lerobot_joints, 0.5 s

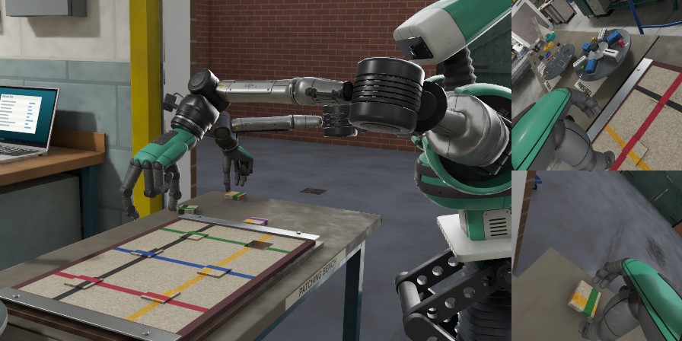R joints 91 36 -80 47 -133 104 -66, 627 -443 848, 0 -1 -100, -29 -96 1, 61, tips 15 9 124, 24 85 125, 6 85 125, -10 40 66, -21 39 59. L joints 130 52 -117 90 69 -83 87, 619 348 985, 1 2 -100, -65 -76 -2, 62, tips 15 -9 124, 24 -85 126, 7 -85 126, -9 -40 66, -21 -39 59. Torso joints 190. Base. Camera 306 1285 1248, 14 -97 -20, -99 -15 2
{"right_j1.pos": 90.9, "right_j2.pos": 35.9, "right_j3.pos": -80.2, "right_j4.pos": 47.1, "right_j5.pos": -132.7, "right_j6.pos": 104.1, "right_j7.pos": -65.9, "right_grip.pos": 63, "right_thumb_x.pos": 15.3, "right_thumb_y.pos": 9.2, "right_thumb_z.pos": 124.4, "right_index_x.pos": 23.9, "right_index_y.pos": 84.6, "right_index_z.pos": 125.4, "right_middle_x.pos": 6.4, "right_middle_y.pos": 85.1, "right_middle_z.pos": 125.4, "right_ring_x.pos": -10.0, "right_ring_y.pos": 40.2, "right_ring_z.pos": 65.6, "right_little_x.pos": -21.0, "right_little_y.pos": 38.9, "right_little_z.pos": 59.3, "left_j1.pos": 129.8, "left_j2.pos": 51.5, "left_j3.pos": -116.8, "left_j4.pos": 90.1, "left_j5.pos": 69.0, "left_j6.pos": -83.4, "left_j7.pos": 86.9, "left_grip.pos": 64, "left_thumb_x.pos": 15.4, "left_thumb_y.pos": -8.5, "left_thumb_z.pos": 124.3, "left_index_x.pos": 23.7, "left_index_y.pos": -85.0, "left_index_z.pos": 125.6, "left_middle_x.pos": 6.6, "left_middle_y.pos": -85.5, "left_middle_z.pos": 125.7, "left_ring_x.pos": -9.4, "left_ring_y.pos": -40.3, "left_ring_z.pos": 65.8, "left_little_x.pos": -21.5, "left_little_y.pos": -38.9, "left_little_z.pos": 59.3, "t1.pos": 189.8, "forward.pos": 0.0, "left.pos": 0.0, "turn_left.pos": 0.0}

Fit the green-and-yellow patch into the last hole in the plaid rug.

{"right_j1.pos": 89.8, "right_j2.pos": 36.7, "right_j3.pos": -80.3, "right_j4.pos": 47.6, "right_j5.pos": -132.6, "right_j6.pos": 103.3, "right_j7.pos": -65.2, "right_grip.pos": 63, "right_thumb_x.pos": 15.3, "right_thumb_y.pos": 9.8, "right_thumb_z.pos": 124.4, "right_index_x.pos": 23.9, "right_index_y.pos": 84.1, "right_index_z.pos": 125.4, "right_middle_x.pos": 6.2, "right_middle_y.pos": 85.3, "right_middle_z.pos": 125.3, "right_ring_x.pos": -10.1, "right_ring_y.pos": 40.7, "right_ring_z.pos": 65.8, "right_little_x.pos": -20.6, "right_little_y.pos": 39.0, "right_little_z.pos": 59.8, "left_j1.pos": 129.8, "left_j2.pos": 51.5, "left_j3.pos": -116.8, "left_j4.pos": 90.0, "left_j5.pos": 69.0, "left_j6.pos": -83.4, "left_j7.pos": 86.8, "left_grip.pos": 64, "left_thumb_x.pos": 15.2, "left_thumb_y.pos": -8.0, "left_thumb_z.pos": 124.1, "left_index_x.pos": 23.7, "left_index_y.pos": -84.7, "left_index_z.pos": 125.7, "left_middle_x.pos": 6.6, "left_middle_y.pos": -85.7, "left_middle_z.pos": 125.7, "left_ring_x.pos": -9.5, "left_ring_y.pos": -40.3, "left_ring_z.pos": 65.1, "left_little_x.pos": -20.9, "left_little_y.pos": -39.0, "left_little_z.pos": 58.7, "t1.pos": 189.8, "forward.pos": 0.1, "left.pos": 0.1, "turn_left.pos": 0.0}
